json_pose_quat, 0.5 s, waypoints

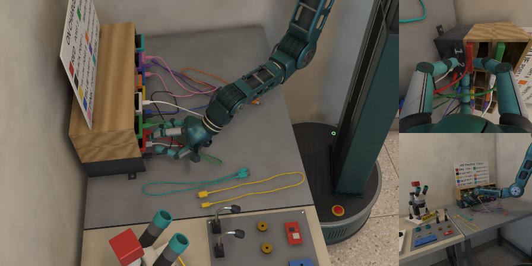R 527 361 90, 96 9 -27, 27 -53 80, 35, tips 0 -26 152, 22 13 152, -22 13 152. Base. Camera 244 1081 1058, 14 -61 -78, -99 -14 -6
{"arm": {"position": [0.527, 0.361, 0.090], "rotation": [0.259, 0.682, 0.409, 0.548], "gripper": 0.035, "thumb": [0.000, -0.026, 0.152], "index": [0.022, 0.013, 0.152], "middle": [-0.022, 0.013, 0.152]}, "base": [0.000, 0.000, 0.000]}

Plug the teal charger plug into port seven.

{"arm": {"position": [0.519, 0.359, 0.091], "rotation": [0.252, 0.683, 0.408, 0.550], "gripper": 0.032, "thumb": [0.000, -0.024, 0.152], "index": [0.021, 0.012, 0.153]}}
